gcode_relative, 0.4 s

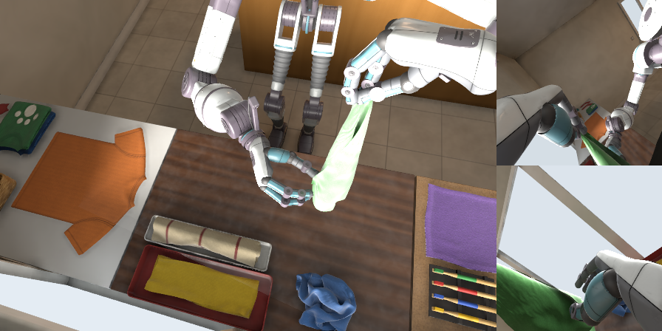R 793 135 1124, 11 99 -9, 99 -11 -1, 34, tips 22 31 153, 30 85 155, 6 85 155. L 757 183 1424, 0 -41 -91, 22 89 -40, 0, tips 14 -57 150, 30 -55 152, 7 -67 157. Base. Camera 1102 118 1812, -42 -17 -89, -26 96 -7

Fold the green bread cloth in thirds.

T1 G91 G1 X3.8 Y15.5 Z0.1 A0.1 B0.0 C-1.6 S34.2
T2 G91 G1 X0.0 Y0.0 Z0.0 A0.0 B0.0 C0.0 S0.2
